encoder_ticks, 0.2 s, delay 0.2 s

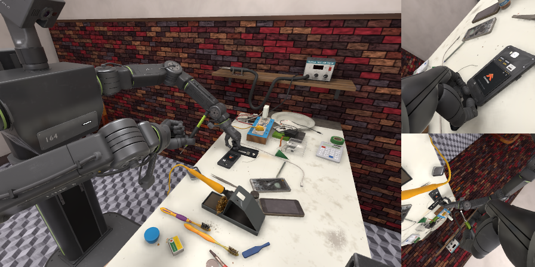R joints 82 33 -76 95 127 -40 -140, 545 63 301, 62 75 -23, -78 57 -25, 0, tips 15 32 89, 15 52 91, 6 38 53, -8 35 48, -17 33 45. L joints 89 75 -121 81 98 -21 -5, 521 486 21, 0 0 -100, -99 12 0, 2, tips 14 -29 91, 15 -50 92, 5 -36 62, -8 -34 56, -18 -33 50. Torso joints 658. Camera 762 -319 558, -40 78 -48, 89 46 0
2978,2429,1179,3129,3495,1588,455,0,15,32,89,15,52,91,6,38,53,-8,35,48,-17,33,45,3057,2903,673,2972,3165,1810,1995,2,14,-29,91,15,-50,92,5,-36,62,-8,-34,56,-18,-33,50,658

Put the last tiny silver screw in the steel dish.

2978,2429,1179,3129,3495,1588,455,0,15,36,88,16,48,89,6,38,53,-8,36,48,-17,33,45,3046,2899,672,2969,3171,1821,1989,2,15,-29,90,15,-49,92,5,-36,61,-8,-33,56,-18,-33,49,658
